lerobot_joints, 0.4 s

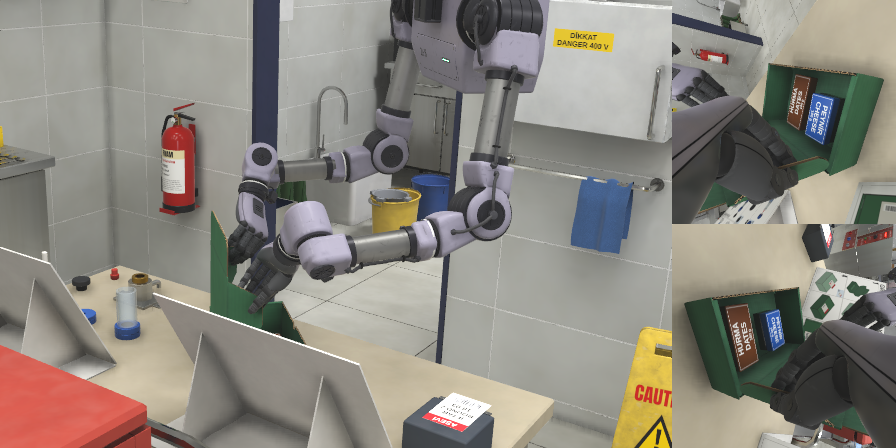R joints 4 2 83 -140 70 48, 482 -90 183, 61 2 -79, -30 93 -21, 0, tips 15 39 123, 21 52 124, 5 53 125, -11 54 120, -29 51 109. L joints 6 14 79 -127 71 44, 487 182 183, 61 -3 -79, 33 92 21, 0, tips 15 -39 124, 21 -52 126, 5 -53 124, -11 -53 120, -29 -50 109. Torso joints 792. Base. Camera 806 1745 857, -27 -91 -30, -96 28 4
{"right_j1.pos": 4.2, "right_j2.pos": 1.7, "right_j3.pos": 83.1, "right_j4.pos": -140.2, "right_j5.pos": 69.9, "right_j6.pos": 48.4, "right_grip.pos": 0, "right_thumb_x.pos": 15.0, "right_thumb_y.pos": 39.0, "right_thumb_z.pos": 123.5, "right_index_x.pos": 20.8, "right_index_y.pos": 51.6, "right_index_z.pos": 124.1, "right_middle_x.pos": 5.0, "right_middle_y.pos": 53.2, "right_middle_z.pos": 125.0, "right_ring_x.pos": -11.4, "right_ring_y.pos": 53.8, "right_ring_z.pos": 120.5, "right_little_x.pos": -28.9, "right_little_y.pos": 51.0, "right_little_z.pos": 108.9, "left_j1.pos": 5.8, "left_j2.pos": 14.0, "left_j3.pos": 79.1, "left_j4.pos": -127.2, "left_j5.pos": 71.2, "left_j6.pos": 43.7, "left_grip.pos": 0, "left_thumb_x.pos": 15.2, "left_thumb_y.pos": -39.4, "left_thumb_z.pos": 123.7, "left_index_x.pos": 20.8, "left_index_y.pos": -52.2, "left_index_z.pos": 125.5, "left_middle_x.pos": 5.0, "left_middle_y.pos": -53.1, "left_middle_z.pos": 124.4, "left_ring_x.pos": -11.3, "left_ring_y.pos": -53.0, "left_ring_z.pos": 120.4, "left_little_x.pos": -28.6, "left_little_y.pos": -49.8, "left_little_z.pos": 109.0, "t1.pos": 791.6, "forward.pos": 0.0, "left.pos": 0.0, "turn_left.pos": 0.0}

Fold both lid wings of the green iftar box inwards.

{"right_j1.pos": -1.0, "right_j2.pos": -4.4, "right_j3.pos": 89.9, "right_j4.pos": -152.6, "right_j5.pos": 61.1, "right_j6.pos": 64.8, "right_grip.pos": 0, "right_thumb_x.pos": 16.0, "right_thumb_y.pos": 46.1, "right_thumb_z.pos": 121.5, "right_index_x.pos": 20.8, "right_index_y.pos": 47.6, "right_index_z.pos": 123.1, "right_middle_x.pos": 5.0, "right_middle_y.pos": 50.9, "right_middle_z.pos": 123.9, "right_ring_x.pos": -11.3, "right_ring_y.pos": 53.3, "right_ring_z.pos": 121.3, "right_little_x.pos": -29.2, "right_little_y.pos": 49.8, "right_little_z.pos": 108.6, "left_j1.pos": 0.4, "left_j2.pos": 9.7, "left_j3.pos": 87.5, "left_j4.pos": -137.4, "left_j5.pos": 62.1, "left_j6.pos": 61.7, "left_grip.pos": 0, "left_thumb_x.pos": 16.2, "left_thumb_y.pos": -46.5, "left_thumb_z.pos": 120.7, "left_index_x.pos": 20.9, "left_index_y.pos": -47.3, "left_index_z.pos": 123.5, "left_middle_x.pos": 5.0, "left_middle_y.pos": -51.9, "left_middle_z.pos": 123.3, "left_ring_x.pos": -11.3, "left_ring_y.pos": -52.5, "left_ring_z.pos": 121.2, "left_little_x.pos": -29.7, "left_little_y.pos": -48.0, "left_little_z.pos": 109.1, "t1.pos": 791.7, "forward.pos": 0.0, "left.pos": 0.0, "turn_left.pos": 0.0}
